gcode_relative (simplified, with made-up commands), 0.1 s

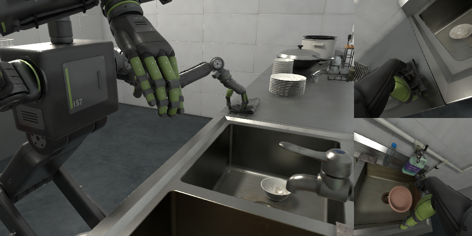R 459 -208 1109, 0 0 -100, 91 -42 0, 96, tips 15 -12 123, 21 106 124, 4 106 125, -13 107 122, -28 104 102. L 371 653 819, 0 0 -100, -99 -13 0, 34, tips 15 -22 124, 21 -71 125, 4 -71 125, -13 -72 122, -28 -74 109. Camera 702 -600 1248, -43 83 -35, 89 45 -1

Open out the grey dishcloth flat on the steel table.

T2 G91 G1 X1.2 Y0.1 Z-0.4 A0.0 B0.0 C0.0 S25.1
T2 M100 (middle) 0.0 1.7 -0.3
T2 M100 (ring) 0.0 1.0 0.0
T2 M100 (little) 0.0 1.0 0.0
